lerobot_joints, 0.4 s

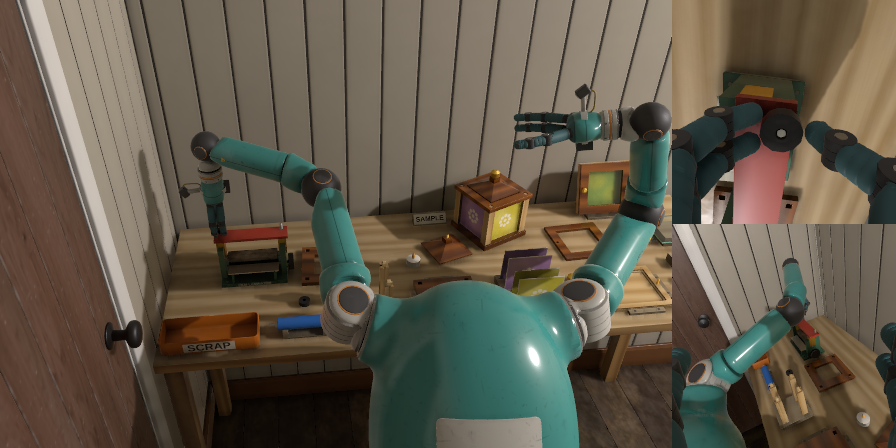R joints 117 66 12 114 118 -85 125, 311 -123 1294, 22 96 -19, 96 -25 -16, 126, tips 0 -75 146, 12 74 147, -12 74 147. L joints 140 36 95 68 -106 -100 114, 503 566 945, 1 0 -100, 99 16 1, 30, tips 0 23 145, 12 -23 147, -12 -24 147. Torso joints 301. Base. Camera -812 234 1878, 81 2 -58, 0 -100 -3
{"right_j1.pos": 117.2, "right_j2.pos": 66.1, "right_j3.pos": 12.2, "right_j4.pos": 113.6, "right_j5.pos": 117.7, "right_j6.pos": -84.8, "right_j7.pos": 125.1, "right_grip.pos": 100, "right_thumb_x.pos": 0.0, "right_thumb_y.pos": -74.9, "right_thumb_z.pos": 145.6, "right_index_x.pos": 11.5, "right_index_y.pos": 73.6, "right_index_z.pos": 146.7, "right_middle_x.pos": -11.5, "right_middle_y.pos": 73.6, "right_middle_z.pos": 146.7, "left_j1.pos": 139.6, "left_j2.pos": 35.6, "left_j3.pos": 95.2, "left_j4.pos": 68.1, "left_j5.pos": -106.1, "left_j6.pos": -100.4, "left_j7.pos": 113.7, "left_grip.pos": 24, "left_thumb_x.pos": 0.0, "left_thumb_y.pos": 23.3, "left_thumb_z.pos": 144.8, "left_index_x.pos": 11.5, "left_index_y.pos": -22.8, "left_index_z.pos": 146.9, "left_middle_x.pos": -11.5, "left_middle_y.pos": -24.1, "left_middle_z.pos": 146.7, "t1.pos": 300.6, "forward.pos": 0.0, "left.pos": 0.0, "turn_left.pos": 0.0}

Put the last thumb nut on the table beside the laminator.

{"right_j1.pos": 117.5, "right_j2.pos": 66.1, "right_j3.pos": 12.0, "right_j4.pos": 113.5, "right_j5.pos": 117.7, "right_j6.pos": -84.8, "right_j7.pos": 125.1, "right_grip.pos": 100, "right_thumb_x.pos": 0.0, "right_thumb_y.pos": -74.9, "right_thumb_z.pos": 145.6, "right_index_x.pos": 11.5, "right_index_y.pos": 73.6, "right_index_z.pos": 146.8, "right_middle_x.pos": -11.5, "right_middle_y.pos": 73.6, "right_middle_z.pos": 146.8, "left_j1.pos": 143.6, "left_j2.pos": 35.9, "left_j3.pos": 99.8, "left_j4.pos": 68.5, "left_j5.pos": -111.3, "left_j6.pos": -96.6, "left_j7.pos": 59.6, "left_grip.pos": 26, "left_thumb_x.pos": 0.0, "left_thumb_y.pos": 25.4, "left_thumb_z.pos": 145.6, "left_index_x.pos": 11.5, "left_index_y.pos": -24.2, "left_index_z.pos": 146.8, "left_middle_x.pos": -11.5, "left_middle_y.pos": -24.2, "left_middle_z.pos": 146.6, "t1.pos": 299.9, "forward.pos": 0.0, "left.pos": 0.0, "turn_left.pos": 0.0}
